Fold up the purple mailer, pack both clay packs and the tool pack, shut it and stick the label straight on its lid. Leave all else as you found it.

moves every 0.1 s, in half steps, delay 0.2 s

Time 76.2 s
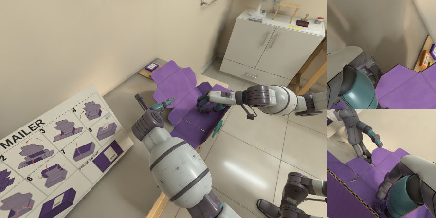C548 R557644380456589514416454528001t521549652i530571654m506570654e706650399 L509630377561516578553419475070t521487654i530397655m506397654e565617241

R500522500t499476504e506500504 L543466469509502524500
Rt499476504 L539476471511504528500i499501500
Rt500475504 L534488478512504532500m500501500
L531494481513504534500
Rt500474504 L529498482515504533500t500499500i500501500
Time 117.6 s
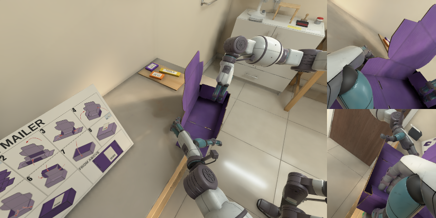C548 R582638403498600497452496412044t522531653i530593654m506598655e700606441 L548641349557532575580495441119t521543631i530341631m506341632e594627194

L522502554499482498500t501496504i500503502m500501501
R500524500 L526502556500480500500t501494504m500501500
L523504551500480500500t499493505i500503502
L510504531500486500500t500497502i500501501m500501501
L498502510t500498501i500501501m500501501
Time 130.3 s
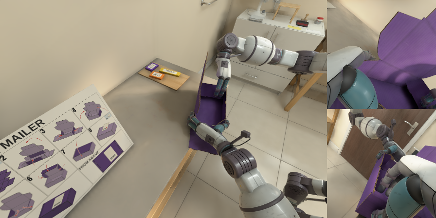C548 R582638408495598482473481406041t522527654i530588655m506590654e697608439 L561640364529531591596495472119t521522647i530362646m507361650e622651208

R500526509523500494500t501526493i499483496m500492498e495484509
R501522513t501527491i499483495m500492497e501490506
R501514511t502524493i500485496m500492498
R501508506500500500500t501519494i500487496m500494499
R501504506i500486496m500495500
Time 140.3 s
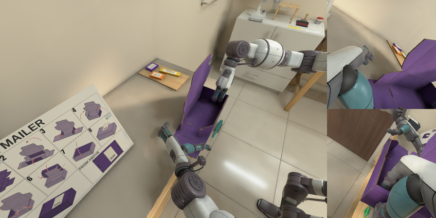C548 R582641400500600500445500417007t520544652i529571653m506572650e702608440 L533640341555535576582495443119t521542632i530343633m506342633e587616189

Rt500500499m500501500 L473496499489498505500t500493504i500507506m500507506
Rt500498500i500502500m500503500 L473496499490498507500t500491504i500507505m500508506
Rt500497500i500503500m500504500 L475496503491498509500t500492505i500509506m500510507
R498496501i500503500 L479500507491498509500t500494504i500510507m500511508
R498468501500496500500 L483500510493498508500t500497502i500511507m500511507
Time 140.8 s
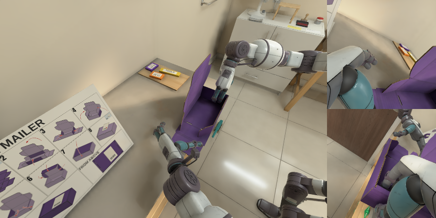C548 R582642399500600500445500417013t520541652i530574654m506575650e702608440 L525639341551545573583494445119t521530642i530354643m506353644e580609190

R498438501500494500500m500499500 L483500512493498508500t500497502i500511507m500511506
R500422500500494500500m500499500 L484500514493498510500t500495503i500511505m499511503
R500428504m500498500 L484502514493498510500t500492504i500511503m499511501
R490452527506498495500t501502499i500498499m500498500 L484504514493498508500t500491504i500510501m500511500
R482482548512500492500m500498500 L481500515494498507500t500490504i500509500m500511500
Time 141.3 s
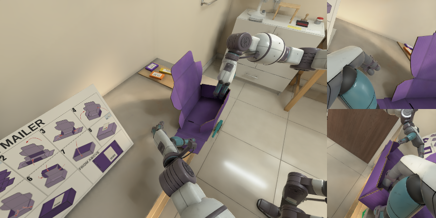C548 R582631400500600500447500415020t519537652i530578654m506578650e699604442 L520639344547554570585497447119t521522648i530370653m506371654e576606193

R486506537508500494500t501503499i500497499m500498500 L477504517t500490503i500508500m500511500
R495522513m500498500 L476502520t500491502i500509500m500510500
R501528502t501504500i500497500e504504500 L476500520t500493500i500510500m500510500
R502526499 L474498521t500493500i500510500m500505500e484502527
R500526500i500497499 L474500521t500491500i500510500m500506500e485502529
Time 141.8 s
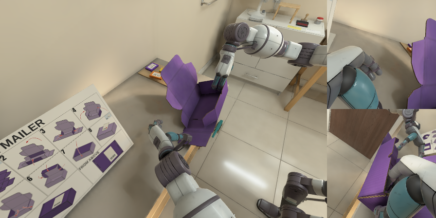C548 R580627407504600505448507415018t520537652i530577653m506575650e694599443 L514640348543558569585498448099t521507653i530386654m506388654e573607199

R500528500t501504499m500499500 L476500520t500490500i500511500m500507500
R500518500t500505499 L490502522t500489500i500511500m500510500
R500506500 L508500527t500489500i500511500m500511500
Rt500505498m500498499 L517500527t500489500i500511500m500511500
R500494500i501501500 L517500527t500489500i500511500m500511500
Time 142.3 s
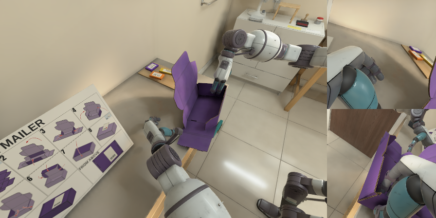C548 R580633407504600506448507415016t520538652i530574653m506575651e696601442 L509640354544558569585498447071t521493653i530403654m506400654e570609206

R499464498t501497499i501509501m500506501 L517500527t500489500i500511500m500511500
R493438494501500502500t501491501i500515502m501514504 L516500526t500489500i500505500m500511500
R472450473502500508500t501487502i500517502m501517504 L511500515t500489500i500505500m500505500
R452484447500500515500t501488501i499512500m500510502 L504500505t500489500m500504500
R440500437500500520500t501492500i499508500m500503500 Lt500493500i501500500m500501500
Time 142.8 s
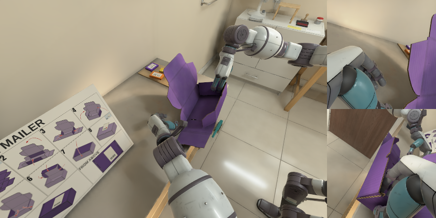C548 R579626407503600506448506415027t521535652i531584654m506581652e694599443 L513640361543558569585499448037t521476653i529419655m506418655e570611210

R442506441500500520500i499503500 Lt501494499i500506499m500504499
R460532455500500513500t500495500i500500501m500502500e485524481 Lt501486496i500511497m500506498
R479562472499500507500t500495500m500505500 Lt502481494i499514495m500507497
R489582485t500498501i500499500 Lt501486496i500508497m500504498
R494594492 Lt499508503i500490503m500495502
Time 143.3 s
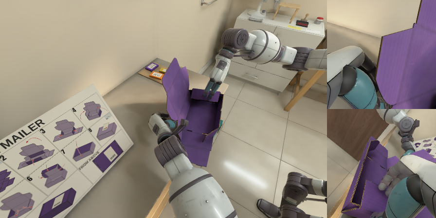C548 R565627393489599506448499415052t522522653i530596655m506591654e686604438 L513640362543558569585499448016t522462652i530427653m506424654e570611211

R499594498t501506500
R499604503t501507499i500499500
R491508504499500498500t502513499i501497501m500506506
R492506506
Rt502512500
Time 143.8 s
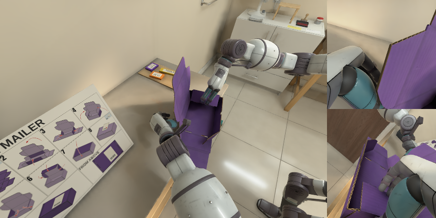C548 R563633390482598503448493415058t520511653i529592653m505588648e688609435 L515639361543558569585499448017t522460653i530423654m506422654e570611211

Rt501509500i500494499m500499501
Rt501510499
Rt501511499i500492499m500498501
Rt502512499
Rt502509499i499494499m500499501 L495502494t500504500i500496500m500496500
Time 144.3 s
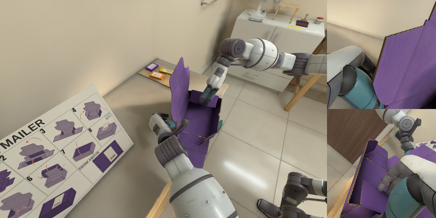C548 R562633390482598502448492415055t520517653i530593655m505593653e688609435 L514639361543558569585499448020t521462653i530422655m506422654e570611211

Rt502507500i499496499m500500501 L489502476t500507500i500493500m500493500
Rt501505500 L482502464t500510500i500490500m500490500
R499512503t501504500i500497500 L481502463t500511500i500490500m500489500
Rt501503500m500501501 L482502464t500511500i500489500m500489500
Ri500498500 L482502464t500511500i500489500m500489500
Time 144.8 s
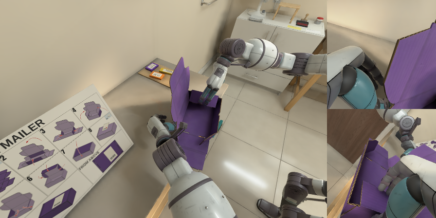C548 R562633390482598502448493415055t520517653i530593654m505593653e688609435 L512640357543559569585499448033t521469653i530415655m506415654e570610208

Rm500501501 L483502464t500511500i500489500m500489500
Rt501503500 L485500463t500511500i500489500m500489500
L487500462t500511500i500489500m500489500
L491500460t500512500i500489500m500489500
L493500461t500512500i500489500m500490500e507484473
